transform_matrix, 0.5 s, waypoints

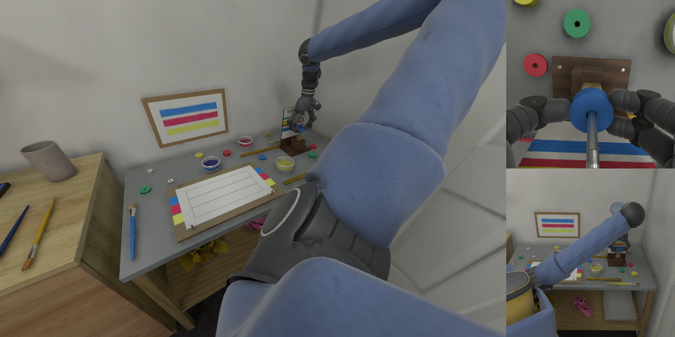R 246 -940 122, 1 0 -100, 56 83 1, 34, tips 0 -30 159, 15 26 160, -15 26 160. Base. Head -63 37. Camera 90 -86 504, 36 -71 -61, -89 -46 0
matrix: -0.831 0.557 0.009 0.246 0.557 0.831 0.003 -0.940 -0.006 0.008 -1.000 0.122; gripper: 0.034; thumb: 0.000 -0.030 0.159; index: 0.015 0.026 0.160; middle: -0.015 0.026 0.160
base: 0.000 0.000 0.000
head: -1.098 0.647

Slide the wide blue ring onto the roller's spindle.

matrix: -0.831 0.556 0.009 0.246 0.556 0.831 0.002 -0.939 -0.007 0.007 -1.000 0.108; gripper: 0.031; thumb: 0.000 -0.029 0.160; index: 0.015 0.025 0.160; middle: -0.015 0.025 0.160
